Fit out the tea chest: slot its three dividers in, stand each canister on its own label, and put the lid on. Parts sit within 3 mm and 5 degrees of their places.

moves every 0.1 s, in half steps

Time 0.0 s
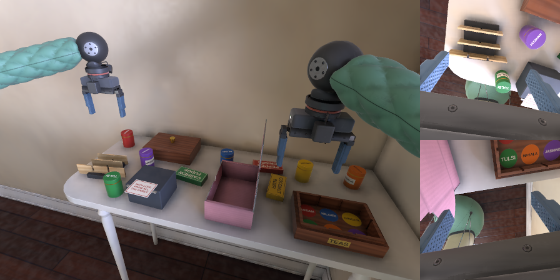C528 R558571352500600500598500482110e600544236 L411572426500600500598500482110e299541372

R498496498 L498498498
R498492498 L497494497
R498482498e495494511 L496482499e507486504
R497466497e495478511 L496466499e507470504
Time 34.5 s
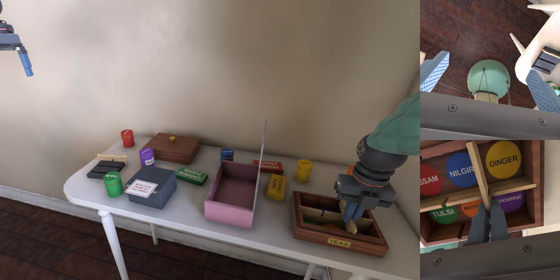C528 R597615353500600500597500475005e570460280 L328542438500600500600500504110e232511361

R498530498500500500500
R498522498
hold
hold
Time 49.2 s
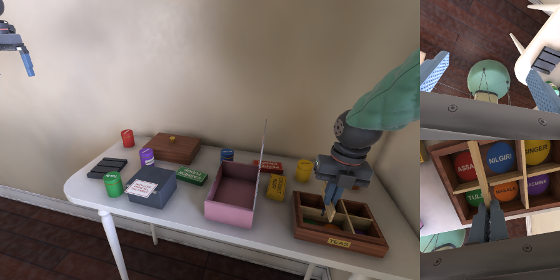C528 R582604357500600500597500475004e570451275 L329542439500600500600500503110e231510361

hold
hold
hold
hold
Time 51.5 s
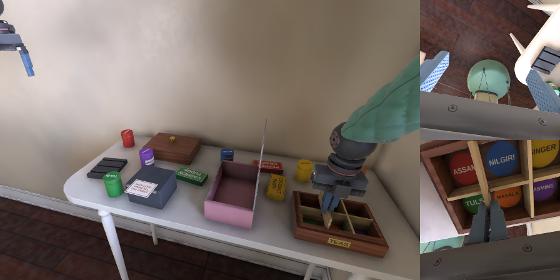C528 R582610357500600500597500475004e570456278 L329542439500600500600500503110e231510361

R498494498
hold
hold
hold
R498502498
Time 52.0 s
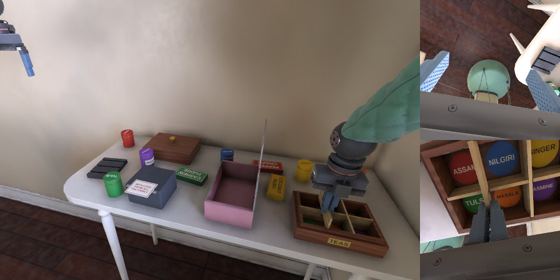C528 R582610357500600500597500475004e570456278 L329542439500600500600500504110e231510361

R500510498
R500518498
R500520500
R498522498
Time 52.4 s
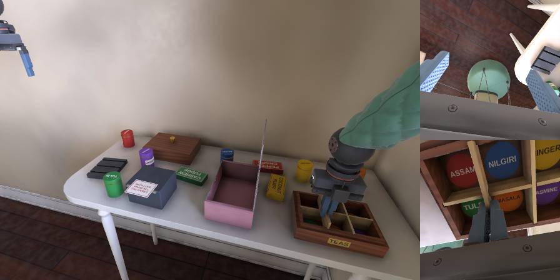C528 R582614357500600500597500475004e570458279 L329542439500600500600500504110e232511361

R498524498
R498518498
R498510498
hold
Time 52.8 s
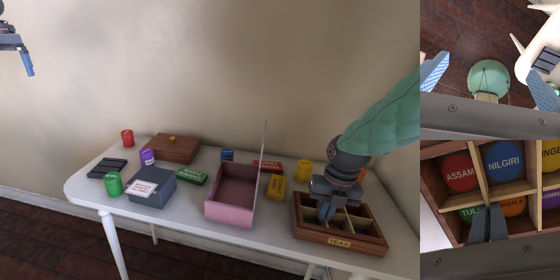C528 R582618357500600500597500475004e570461281 L329542439500600500600500503110e232510361

R498498498
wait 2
R498496498500500500540
R498496498500500500540
R498496498500500500540
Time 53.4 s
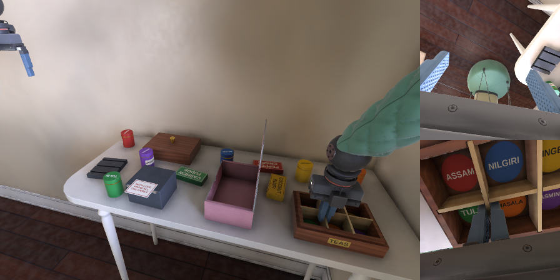C528 R582618357500600500597500476016e570462281 L329542439500600500600500504110e232511361

R498496498500500500540
R498496498500500500540
R498496498500500500524
hold
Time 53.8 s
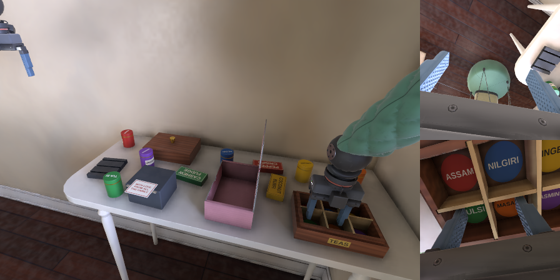C528 R583618357500600500597500476068e570462281 L329542439500600500600500503110e231510361

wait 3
R498484500
R498464500
R496436507
R494412519
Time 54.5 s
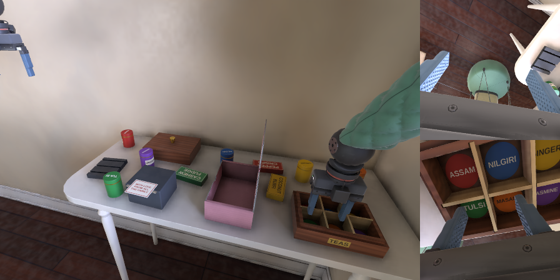C528 R582612358500600500597500476068e570458279 L329542439500600500600500503110e231510361

R490398539
R485400558500498500500e503492488
R481410576500496500500e500512502
R478414589
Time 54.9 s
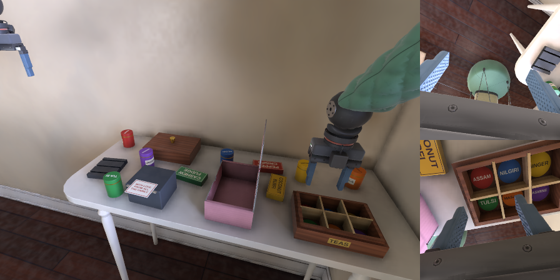C528 R580596366500600500597500476068e570452275 L329542438500600500600500504110e231511361

R478422593500496500500
R477430597
R475436597500496500500
R471438596500496500500
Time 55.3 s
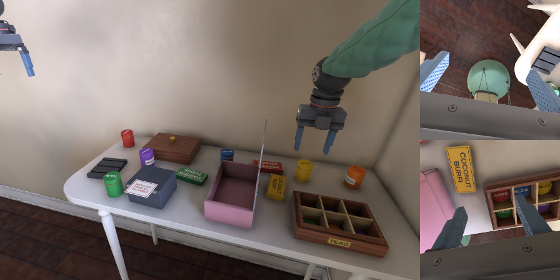C528 R576579389500600500598500479068e570457280 L329542439500600500600500503110e232511361

R461444594500496500500
R450448596502496500500
R437458591502496500500
R425470582500496498500
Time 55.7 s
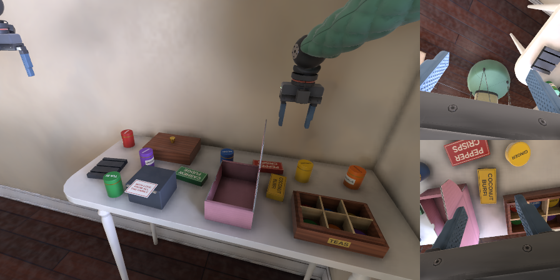C528 R566569409499600500598501482068e569465290 L329542439500600500600500503110e231511361

R411484571500496498500
R399496560500496500500
R390506552500496500500
R388514543500496500500
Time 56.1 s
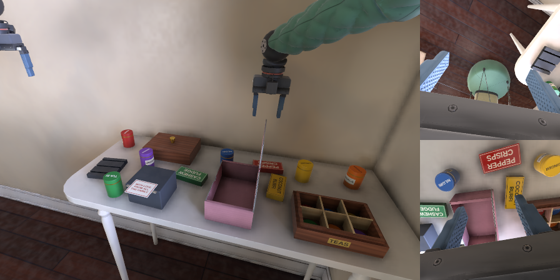C528 R546568422500600500599500485068e566474302 L329542439500600500600500504110e231511361

R388518537502496500500e475548568
R388518533502496500500e472546570
R386520534500496500500e468550573
R386522533500496500500e466550572
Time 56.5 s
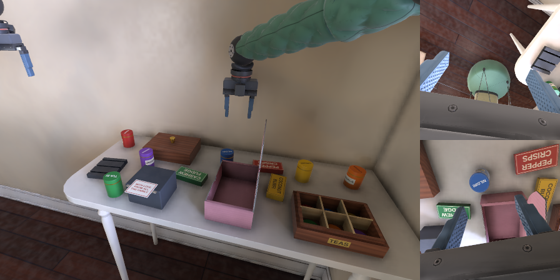C528 R523573430500600500599500488068e561482313 L329542439500600500600500504110e231511361

R386520534500496500500
R388518533500496500500
R386520533500496500500
R386520533502494500500
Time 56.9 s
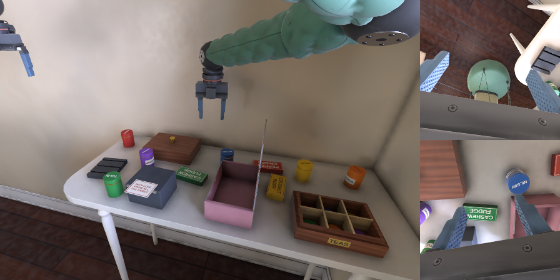C528 R500578437500600500600500491068e554491326 L329542439500600500600500504110e231511361

R388520533
R388520533500496500500e442544579
R386520534500496500500
R388518535500496500500
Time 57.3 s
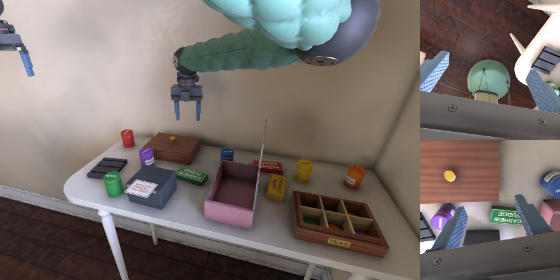C528 R477583445500600500600500494068e544499340 L329542439500600500600500503110e232511361

R386520533500496500500
R384520534500496500500
R386520534502496500500
R386520533502496500500e416538574
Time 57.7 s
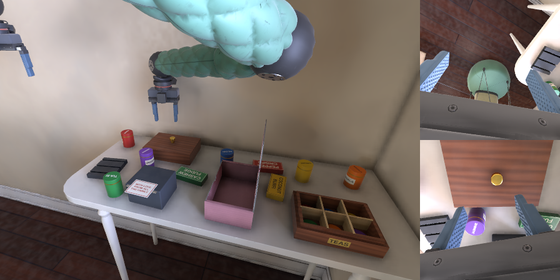C528 R454588452500600500600500497068e530508353 L329542439500600500600500503110e232511361

R390520533500496500500e412532573
R388520535500496500500e407532572
R386522534500496500500
R390522533502496498500
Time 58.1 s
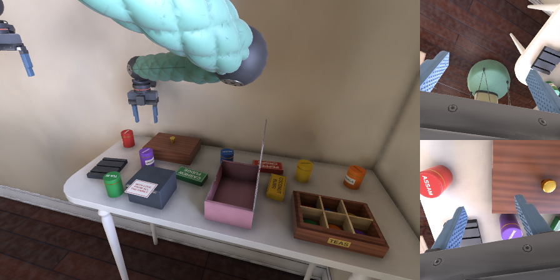C528 R434592459500600500600500499068e514514366 L329542439500600500600500503110e232511361

R388524533502496500500
R399528529
R415530524e406524545
R441530516
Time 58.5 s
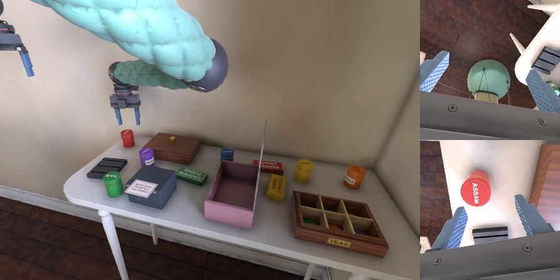C528 R410599466500600500600500501068e496520375 L329542439500600500600500503110e232511361

R469520510
hold
hold
hold
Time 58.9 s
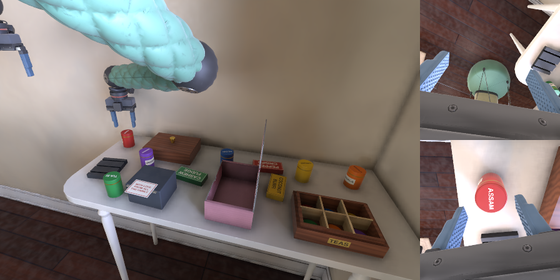C528 R406602467500600500600500501068e492521377 L329542439500600500600500503110e231511361

hold
R500498498
hold
R503498497
R503498497
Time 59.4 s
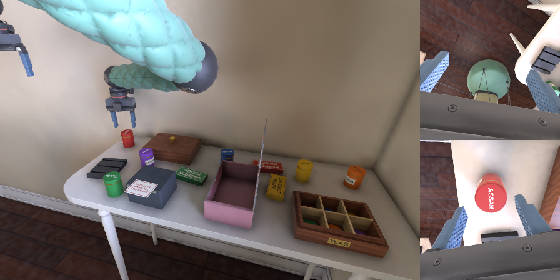C528 R406602467500600500600500501068e492521377 L329542439500600500600500504110e231511361

hold
hold
R500510498
R500524498
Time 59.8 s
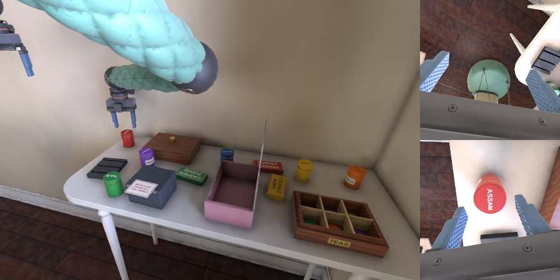C528 R406604467500600500600500501068e492521377 L329542439500600500600500504110e231511361

R500542498
R500548498
R502544498
R502530498
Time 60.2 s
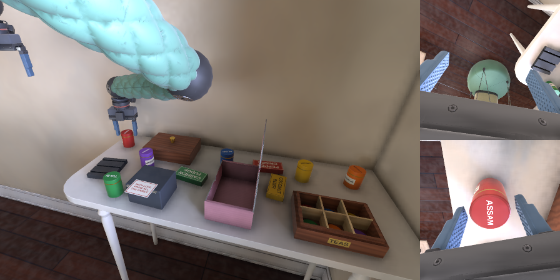C528 R406613468500600500600500501068e489525376 L329542439500600500600500503110e232511361

R500512498
hold
hold
hold
R500496498500500498474
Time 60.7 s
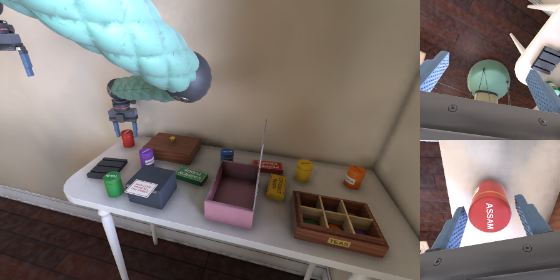C528 R406615467500600500600500501068e489526375 L329542439500600500600500503110e232511361

hold
hold
hold
R500494498
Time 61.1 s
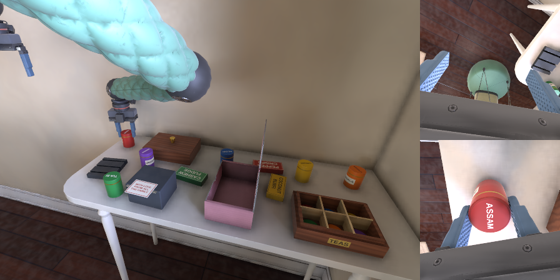C528 R406615467501600500600499501051e488526376 L329542439500600500600500503110e232511361

R502476498
R505454497e499482512
R515424495500498502500e518468510
R533404491e534462505
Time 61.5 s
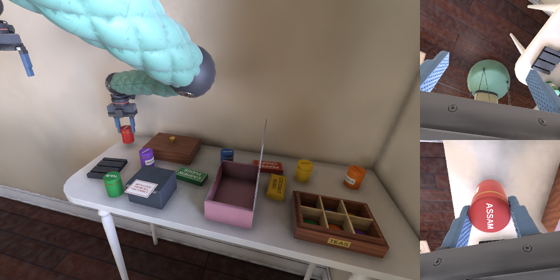C528 R407607467500600500600500502051e492522376 L329542439500600500600500503110e232511361

R554400485500496500500e550460495
R574410479500494500500
R589428475498494500500
R600442473498494500500
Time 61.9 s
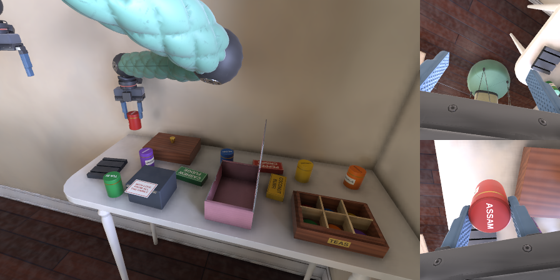C528 R421589463500600500600500505051e507514371 L329542439500600500600500503110e231511361

R606454472500492500500
R611464471500492500500e569468458
R609470469500492500500e564466459
R609470469500492500500
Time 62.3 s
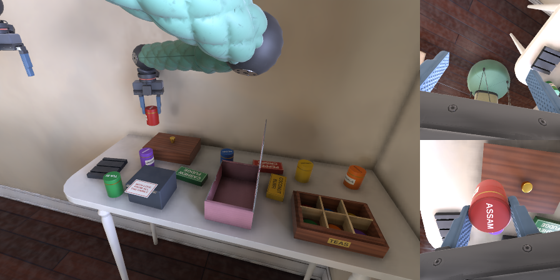C528 R440582459500600500599500510051e524506361 L329542439500600500600500504110e232511361

R609472469500492500500
R609472469498492500500
R609472471498492500500
R609472469500492500500
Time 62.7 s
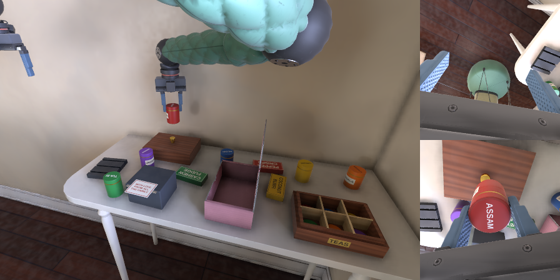C528 R467576452500600500599500517051e538499348 L329542439500600500600500503110e232511361

R607472470500492500500e542468456
R609470471500492498500e540466456
R609470471500492498500e536470455
R612472467500492500500e535472454
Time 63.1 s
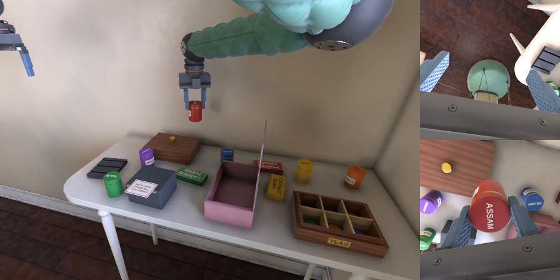C528 R487572447500600500598500522051e549491336 L329542439500600500600500504110e232511361

R607472468500492500500e530472457
R607470470500492500500e527472459
R609470469500492500500e525472458
R611472469500492500500e523474460
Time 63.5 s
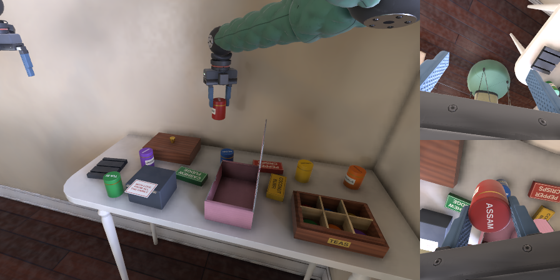C528 R513566440500600500596500528051e557484323 L329542439500600500600500503110e231511361

R609472469500492498500
R607472468500492498500
R610470467500492500500
R606472466500494500500
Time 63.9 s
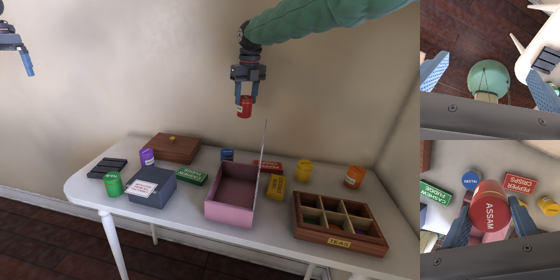C528 R536561434500600500594500534051e563477312 L329542439500600500600500504110e231511361

R605480459500494500500
R601490448500492498500
R594500437500492498500
R586512425500492498500
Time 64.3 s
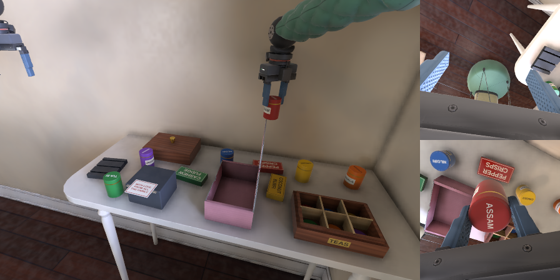C528 R557559424500600500592500539051e567470301 L329542439500600500600500503110e231511361

R568526414500492500500
R553538405500492500500
R538546402500492500500
R527552404500492500500
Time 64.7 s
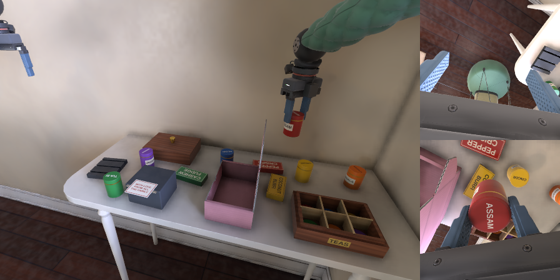C528 R569567406500600500590500544051e569463288 L329542438500600500600500504110e231511361

R524556401500492500500
R520560400500492500500
R521560402498492500500
R518562408500494500500
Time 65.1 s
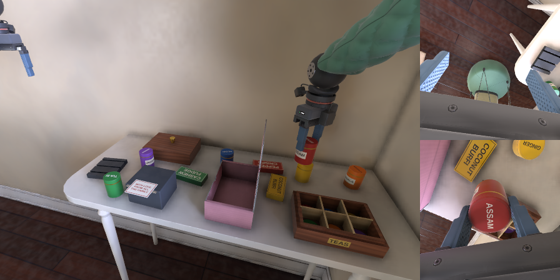C528 R574579389500600500587500549051e570456279 L329542439500600500600500503110e231511361

R517568414500496500500
R516570428
R511558451500498500500
R504542472
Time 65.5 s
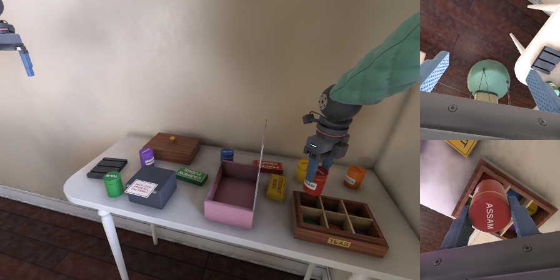C528 R578595372500600500586500551051e570454277 L329542439500600500600500504110e231511361

R500520490
hold
hold
R497494497
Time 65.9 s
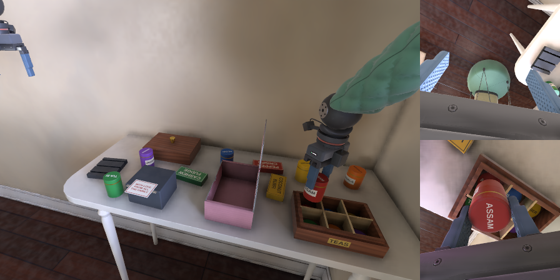C528 R578598371500600500586500551051e570455278 L329542439500600500600500503110e231511361

hold
hold
hold
R496494499
hold
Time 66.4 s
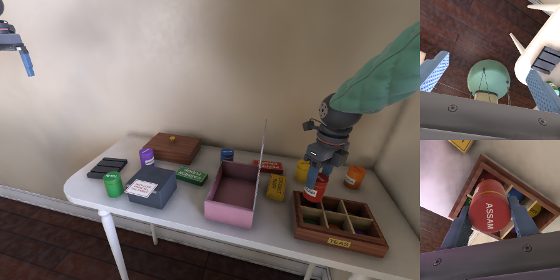C528 R578598371500600500586500551051e570455278 L329542439500600500600500503110e231511361

hold
hold
R498514498
R497532497498500500500
